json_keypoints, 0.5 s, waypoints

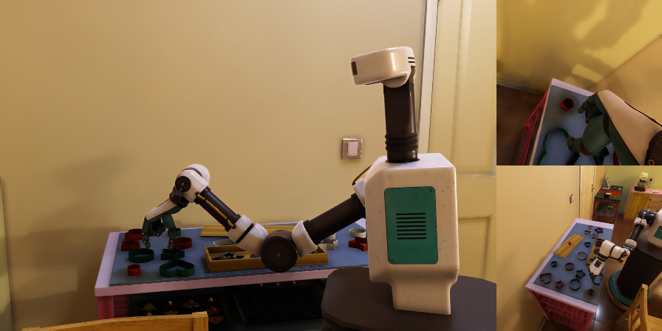R 668 -166 94, 0 0 -100, 100 7 0, 33, tips 15 14 125, 15 80 126, 6 44 74, -10 40 66, -21 39 59. Base. Camera 91 1028 532, 25 -96 -16, -97 -25 0
{"arm": {"points": [667.5, -165.4, 214.2, 641.6, -167.8, 94.1, 694.1, -163.9, 94.3], "thumb": [15.1, 14.1, 124.6], "index": [15.4, 79.8, 125.6], "middle": [5.8, 43.6, 74.1], "ring": [-9.8, 40.4, 66.0], "little": [-21.3, 38.7, 59.3]}, "base": [0.0, 0.0, 0.000]}

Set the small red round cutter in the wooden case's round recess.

{"arm": {"points": [733.4, -141.9, 187.6, 708.2, -149.9, 67.6, 758.8, -134.5, 67.6], "thumb": [14.9, 14.2, 124.6], "index": [16.2, 80.7, 125.7], "middle": [5.8, 43.6, 74.2], "ring": [-9.9, 40.4, 66.1], "little": [-20.6, 38.8, 58.6]}, "base": [0.0, -0.1, 0.000]}
